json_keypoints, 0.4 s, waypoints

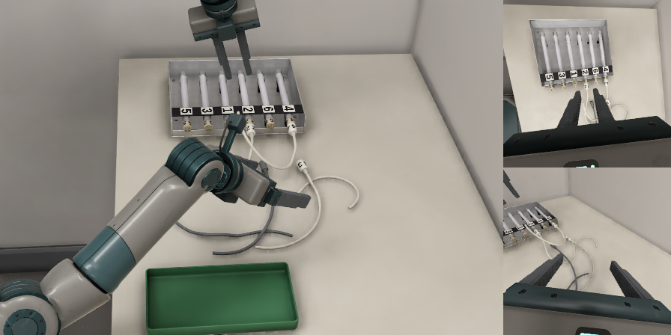R 805 84 150, 54 58 -61, 73 -68 0, 116. L 726 378 200, 22 20 -95, 96 11 24, 30. Camera 723 -1000 1102, 2 76 -65, 100 1 5
{"right": {"points": [740.5, 14.9, 223.9, 755.1, 130.6, 150.3, 854.8, 37.9, 150.2]}, "left": {"points": [700.1, 353.8, 314.1, 750.4, 380.8, 205.6, 702.1, 375.2, 193.4]}}

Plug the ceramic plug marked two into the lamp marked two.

{"right": {"points": [738.9, 5.4, 235.2, 752.8, 121.2, 161.5, 852.8, 28.9, 161.0]}, "left": {"points": [700.1, 354.5, 315.1, 750.2, 381.6, 206.6, 701.9, 376.0, 194.5]}}
